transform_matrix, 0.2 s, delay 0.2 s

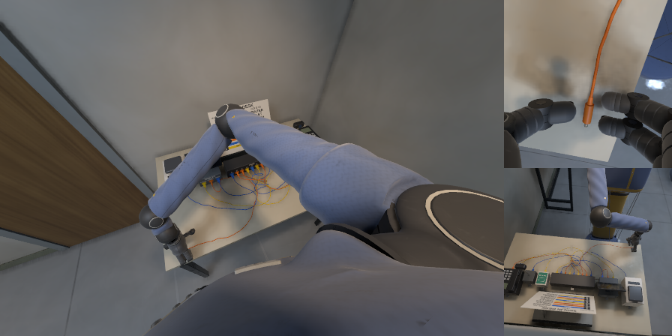R 434 208 23, 1 6 -100, -99 -16 -2, 26, tips 0 -25 159, 15 24 160, -15 23 160. Base. Camera 127 -30 938, 56 -23 -79, -38 -92 0
matrix: 0.157 -0.988 0.011 0.434 -0.986 -0.156 0.058 0.208 -0.055 -0.020 -0.998 0.023; gripper: 0.026; thumb: 0.000 -0.025 0.159; index: 0.015 0.024 0.160; middle: -0.015 0.023 0.160
base: 0.000 0.000 0.000

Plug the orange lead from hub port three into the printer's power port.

matrix: 0.162 -0.987 0.014 0.435 -0.985 -0.161 0.057 0.206 -0.054 -0.023 -0.998 -0.001
